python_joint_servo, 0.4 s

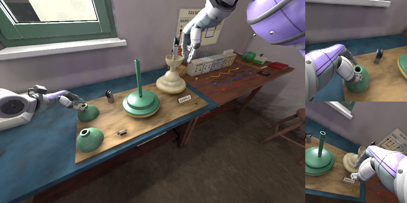R joints 131 58 -61 109 -104 97 -134, 536 -243 293, 0 0 -100, 100 0 0, 9, tips 15 30 124, 15 64 125, 6 44 74, -10 40 66. L joints 102 62 -71 98 71 -41 60, 629 212 81, 10 -57 -82, -98 -17 0, 21, tips 15 -22 124, 15 -72 126, 6 -44 75, -10 -40 66. Torso joints 292. Base. Camera 202 -22 421, 72 -19 -67, -26 -97 0
right.servo_j([2.291, 1.014, -1.068, 1.898, -1.818, 1.691, -2.343])
right.gripper.move(0.009)
right.move_thumb(0.015, 0.030, 0.124)
right.move_index(0.015, 0.064, 0.125)
right.move_middle(0.006, 0.044, 0.074)
right.move_ring(-0.010, 0.040, 0.066)
left.servo_j([1.778, 1.078, -1.246, 1.707, 1.244, -0.715, 1.050])
left.gripper.move(0.021)
left.move_thumb(0.015, -0.022, 0.124)
left.move_index(0.015, -0.072, 0.126)
left.move_middle(0.006, -0.044, 0.075)
left.move_ring(-0.010, -0.040, 0.066)
torso.move(0.292)
base.move(0.000, 0.000, 0.000)

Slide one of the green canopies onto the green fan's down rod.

right.servo_j([2.291, 1.015, -1.068, 1.898, -1.819, 1.691, -2.343])
right.gripper.move(0.010)
right.move_thumb(0.016, 0.029, 0.125)
right.move_index(0.015, 0.065, 0.126)
right.move_middle(0.006, 0.043, 0.074)
left.servo_j([1.799, 1.078, -1.285, 1.705, 1.239, -0.696, 1.064])
left.gripper.move(0.020)
left.move_thumb(0.015, -0.024, 0.124)
left.move_index(0.015, -0.069, 0.126)
left.move_middle(0.006, -0.043, 0.075)
